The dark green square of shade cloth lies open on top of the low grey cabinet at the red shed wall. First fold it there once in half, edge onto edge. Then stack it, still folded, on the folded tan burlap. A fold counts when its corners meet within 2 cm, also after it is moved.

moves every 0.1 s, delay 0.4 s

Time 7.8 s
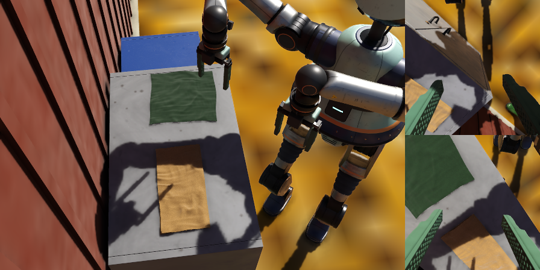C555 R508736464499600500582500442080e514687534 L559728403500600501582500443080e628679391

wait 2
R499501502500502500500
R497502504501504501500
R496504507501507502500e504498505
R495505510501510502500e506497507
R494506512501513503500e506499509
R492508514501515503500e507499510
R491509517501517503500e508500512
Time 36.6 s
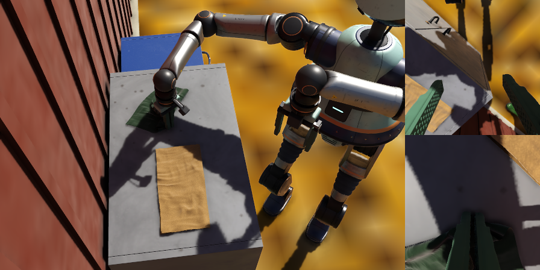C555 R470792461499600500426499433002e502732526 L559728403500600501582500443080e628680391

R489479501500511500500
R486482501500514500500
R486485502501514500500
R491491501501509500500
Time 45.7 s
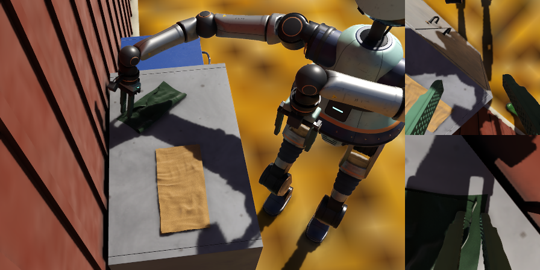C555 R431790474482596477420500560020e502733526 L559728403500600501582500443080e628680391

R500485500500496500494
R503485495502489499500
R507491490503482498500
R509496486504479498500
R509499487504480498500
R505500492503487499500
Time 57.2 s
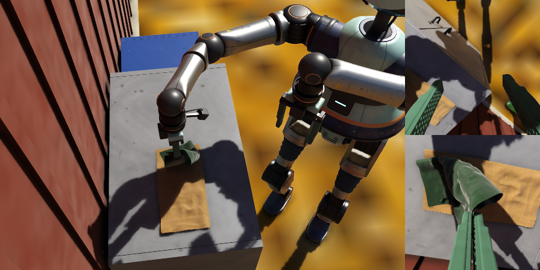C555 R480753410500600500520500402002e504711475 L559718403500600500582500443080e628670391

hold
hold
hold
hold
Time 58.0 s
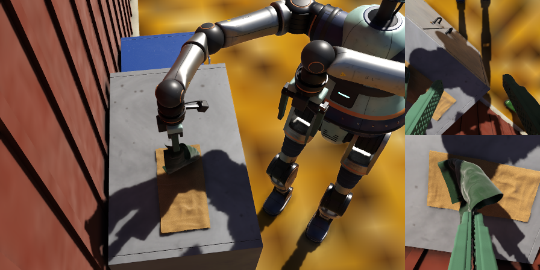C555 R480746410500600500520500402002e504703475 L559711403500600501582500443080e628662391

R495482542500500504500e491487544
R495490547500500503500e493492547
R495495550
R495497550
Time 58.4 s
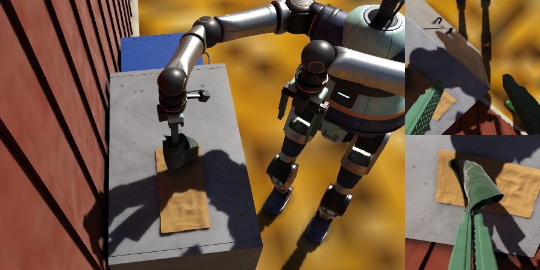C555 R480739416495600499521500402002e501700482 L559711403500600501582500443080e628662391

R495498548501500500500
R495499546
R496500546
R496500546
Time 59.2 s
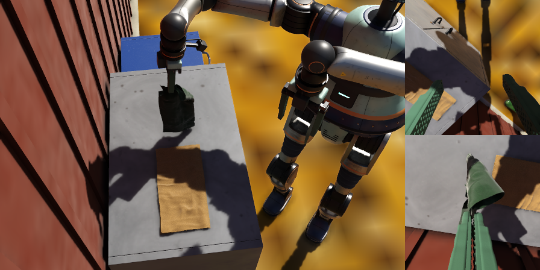C555 R475733456490599499521501402002e500699521 L559711403500600501582500443080e628662391

R495500546
R495501545
R494501545
R494501545
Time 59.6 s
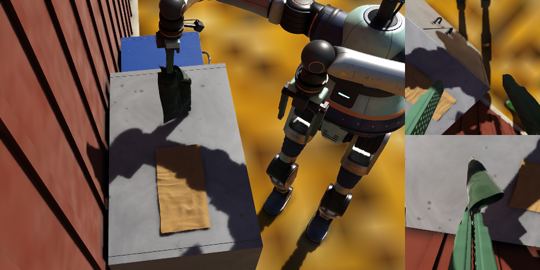C555 R473733473489599498521500402002e505702537 L559711403500600501582500443080e628662391

R495502543
R496502539
R496501531
R497501523e512495511 Le500499500
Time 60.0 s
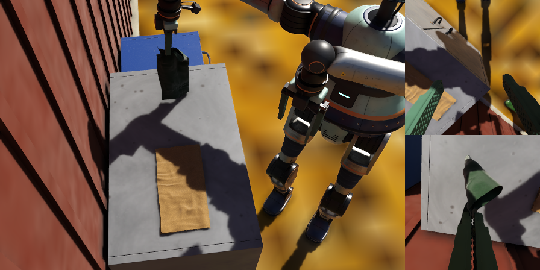C555 R471734495490599498521501402002e514704550 L559711404500600501582500443080e628662391

R499501512
hold
hold
hold
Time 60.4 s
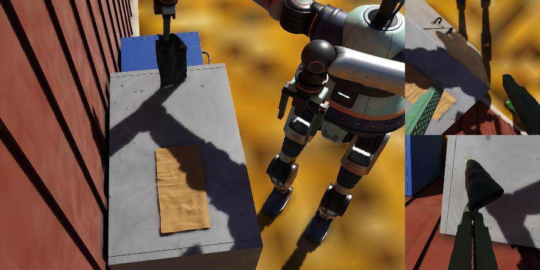C555 R468734512490599498521501402002e521705558 L559711404500600501582500443080e628662391

hold
hold
hold
R499500500
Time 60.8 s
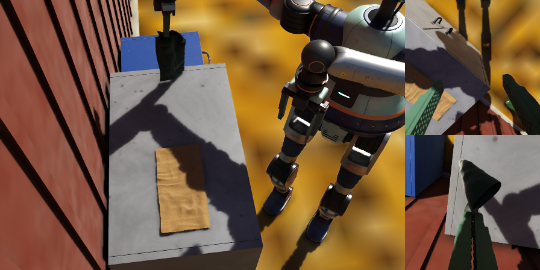C555 R468735515490599499520501402002e523703560 L559711404500600501582500443080e628662391

hold
R500501498
R502506490e500496499
R502512482e498494498
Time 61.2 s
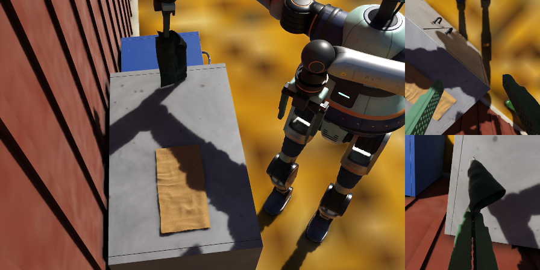C555 R468735515490599499520501402002e523703560 L559711404500600501582500443080e628662391

R502516478
R503520476
R503525474500500498500
R503528473
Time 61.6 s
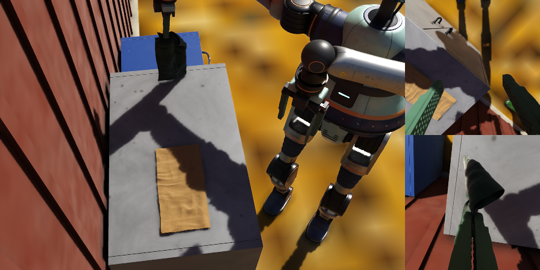C555 R468736513490599499520501402002e523703559 L559711404500600500582500443080e628662391

R503529472500500498500
R503528472500500498500
R502528471500500498500
R502528470500500498500
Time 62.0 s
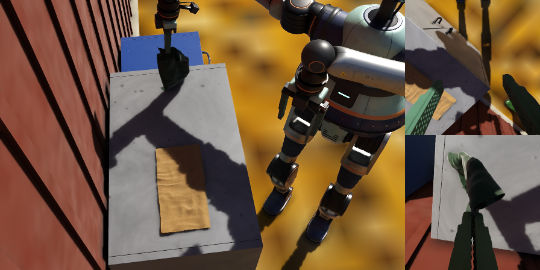C555 R469744503491600499520501402002e520702556 L559711404500600500582500443080e628662391

R502528470500500498500
R502526471
R503524472500500498500
R502523474
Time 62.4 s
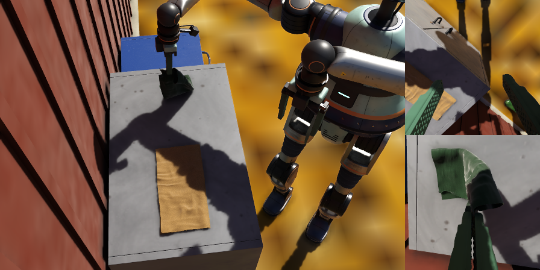C555 R471757491494600500520501402002e514702550 L559711404500600500582500443080e628662391

R502522475500500498500
R502521476500500498500
R501520478
R501519480
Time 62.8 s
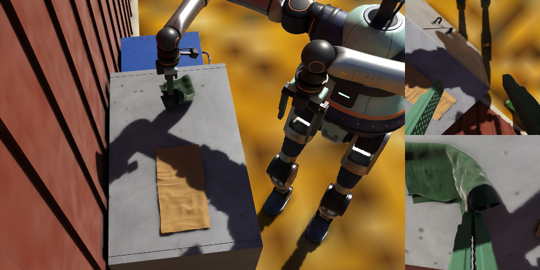C555 R472768478497600500520501402002e507705541 L559711404500600500582500443080e628662391

R502517484
R501514487
R501513489
R501513489
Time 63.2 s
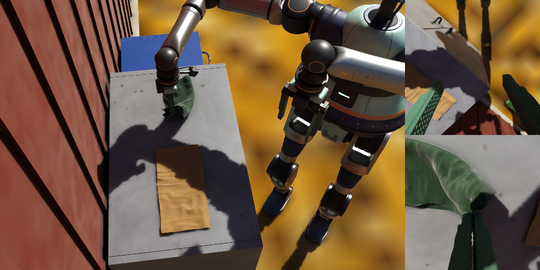C555 R472776469500600500520501402002e503709531 L559711404500600500582500443080e628662391

R501513489
R500511491500500499530
hold
hold
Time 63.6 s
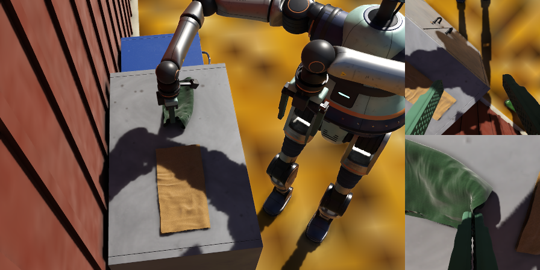C555 R473783462499600500520500402002e501711526 L559711404500600500582500443080e628662391

hold
hold
hold
hold
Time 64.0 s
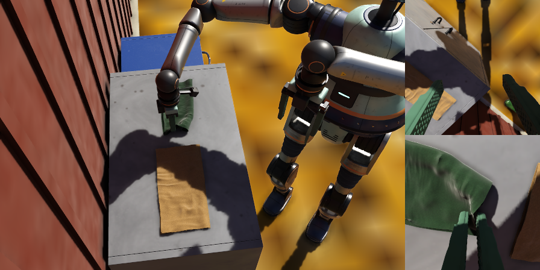C555 R473788458500600501520500402015e500713522 L559711403500600501582500443080e628662391

hold
R500496500
R500486500
R500476502
R500470506
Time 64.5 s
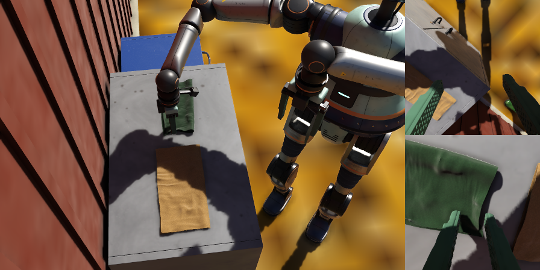C555 R473788458500600500520500402032e501713522 L559711404500600501582500443080e628662391

R498469512
R495475523
R494482530500500500500
R495489528
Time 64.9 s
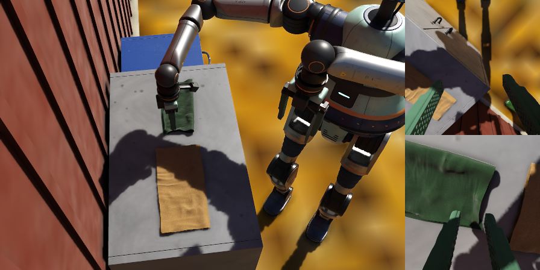C555 R473781459500600500520500402032e501712523 L559711404500600501582500443080e628662391

R496494520
R498498510
R500500503
hold
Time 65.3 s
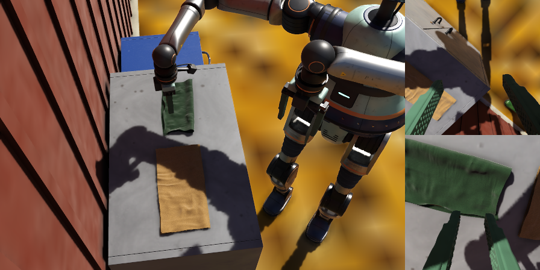C555 R471771469500600500520500402032e503708531 L559711404500600501582500443080e628662391

R500500500
R500500503500504500482
R500500512500517500500
R500501521499529501500
R500502525499535501500
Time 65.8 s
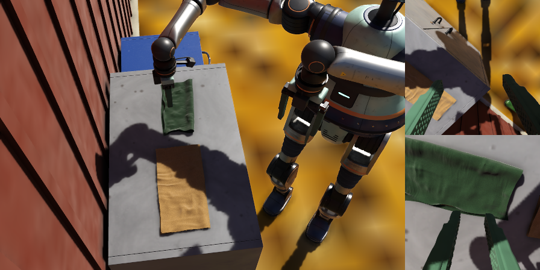C555 R470770473500600500520500402032e505707535 L559711404500600501582500443080e628662391

R500502527500537501500
R500503527500538500500
R501505526499537500500
R500506527499537501500e513497518
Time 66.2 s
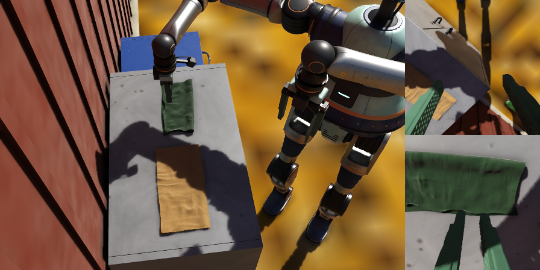C555 R470771477499600500497499400015e507706539 L559711403500600501582500443080e628662391

R500507527500538501500e513497518
R500509527500537500500e512497515
R500512527499537501500
R501518528500538501500
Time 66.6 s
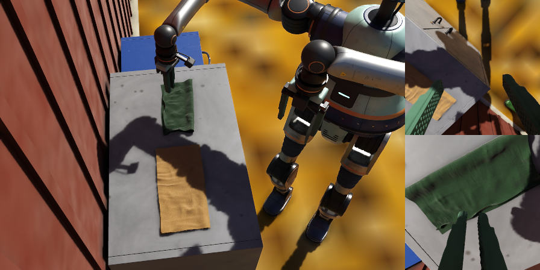C555 R470772489499600499445498416014e512703547 L559711403500600501582500443080e628662391

R501521524500534500500
R500523517500525500500
R499522510500514501500
R500519505500506501500
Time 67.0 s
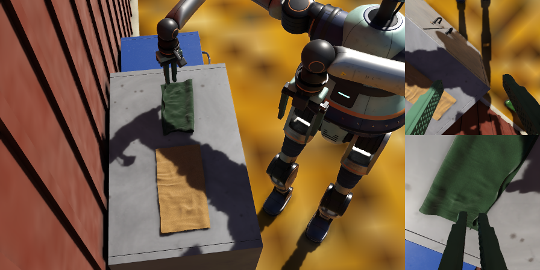C555 R470776501497600499409497458014e518701554 L559711404500600501582500443080e628662391

R501516502
R500514500
R499512500500500500529
R497507499
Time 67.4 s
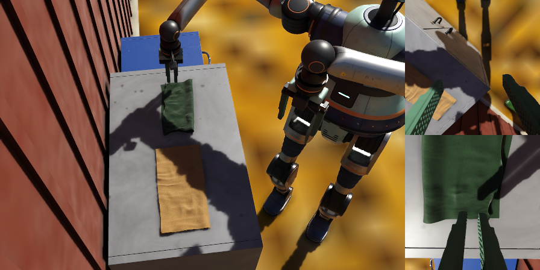C555 R470786508496600500400496495014e519700556 L559711404500600501582500443080e628662391

R496502500
R495502500500499499500
R493503500500500498500
R494503500500500498500
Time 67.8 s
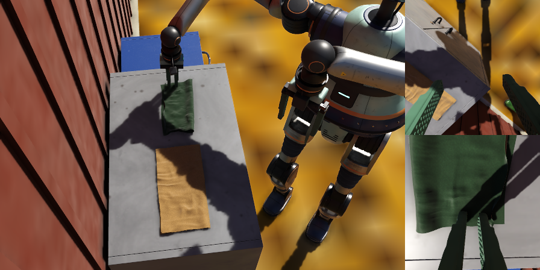C555 R470792509496600500400496497017e518701554 L559711404500600501582500443080e628662391

R495502500500500499500
R497502500500499498500
R499500500
R500492500500500500500
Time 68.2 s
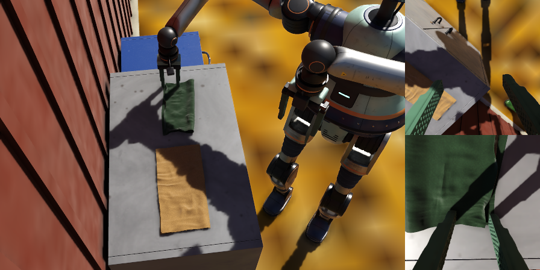C555 R468792509498600500400498497044e516702553 L559711403500600501582500443080e628662391

R500483499500499501500
R501476496500496501500
R503475491500490500500
R506477482500480500500
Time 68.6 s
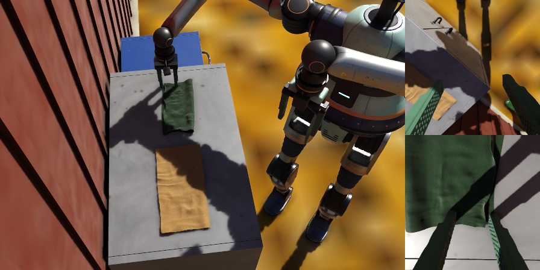C555 R467792509501600500400501497043e515702552 L559711403500600501582500443080e628662391

R507481477500474500500
R507487478500476499500
R505492483500481499500
R502497491500490500500
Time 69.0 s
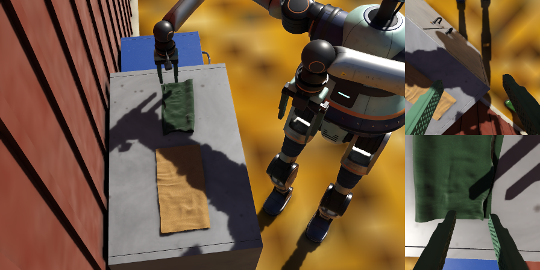C555 R468783507500600500401500490043e517701554 L559711404500600501582500443080e628662391

hold
hold
R501500488500490500491
R502501475500480500500
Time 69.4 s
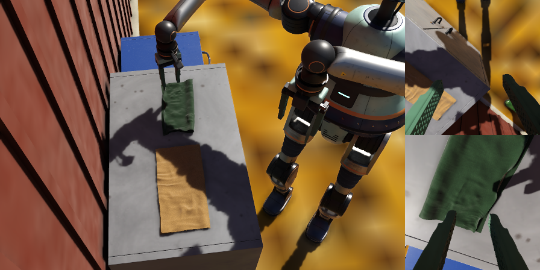C555 R470777498500600500410500457043e515702552 L559711404500600501582500443080e628662391

R502501467500474500500
R502502466500472499500
R502503465500471499500
R502504464499470500500
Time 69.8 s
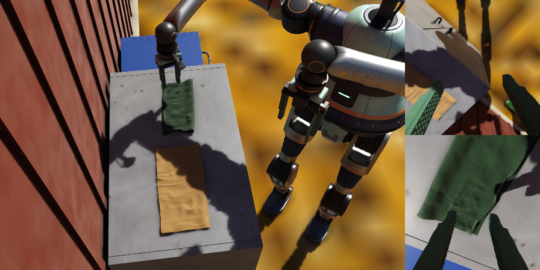C555 R471777496500600500414500450043e514702550 L559711404500600500582500443080e628662391

R502505464499470500500
R502506464500471500500e487506474
R502508465500472500500
R502510466500472500500
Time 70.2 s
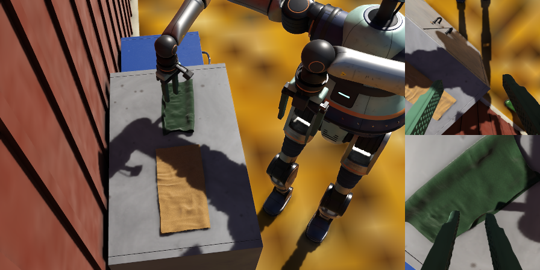C555 R471777483500600500437500423034e508706541 L559711404500600500582500443080e628662391

R502516474500477500500
R501520481499484500500
R501519490499492500500
R500516497
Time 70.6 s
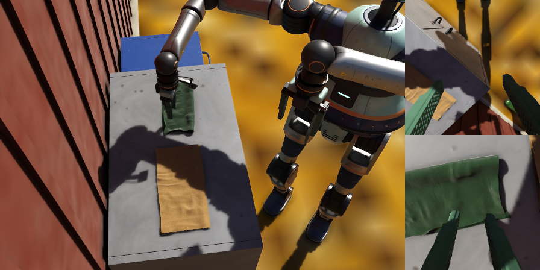C555 R473780465500600500481500402034e502709529 L559711403500600500582500443080e628662391

R500515500
R500513500500500501500
R500508500
hold
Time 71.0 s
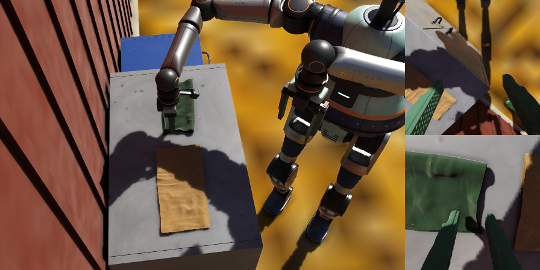C555 R473787457500600500506500400034e500712521 L559711403500600500582500443080e628662391

hold
R500504500500500499466
R500503500
hold
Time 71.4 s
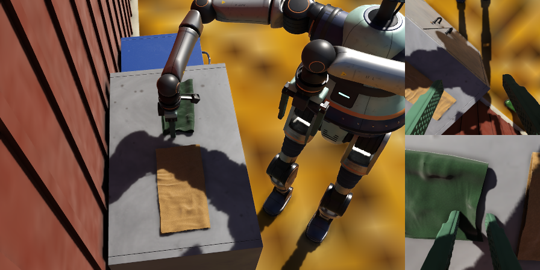C555 R473792457499600500507500400034e500714520 L559711404500600500582500443080e628662391

hold
R501502500
hold
hold
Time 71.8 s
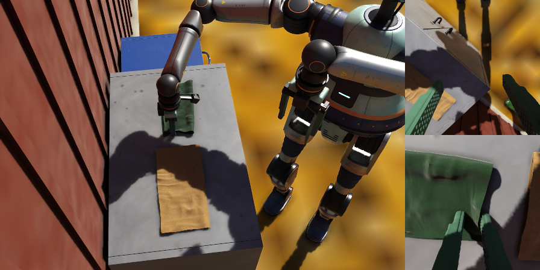C555 R473792457500600500507500400021e500714520 L559711404500600500582500443080e628662391

R500501501
R500495501
R500487500
R500482498
R500480496
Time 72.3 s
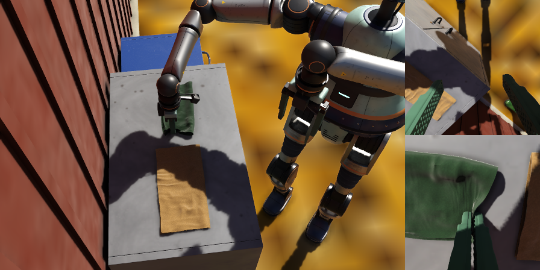C555 R473792456500600500507500400003e500714520 L559711404500600501582500443080e628662391

R500481494
R501485493
R500491495
R500497498
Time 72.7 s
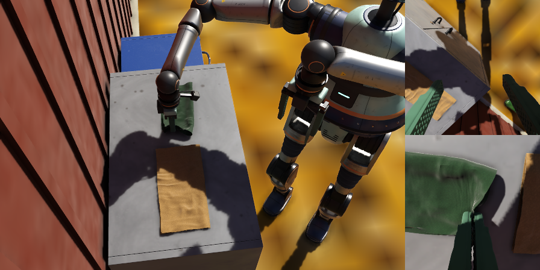C555 R473788456500600500507500400002e500712521 L559711404500600501582500443080e628662391

hold
hold
R501489492500499500500
R502478484500498500500
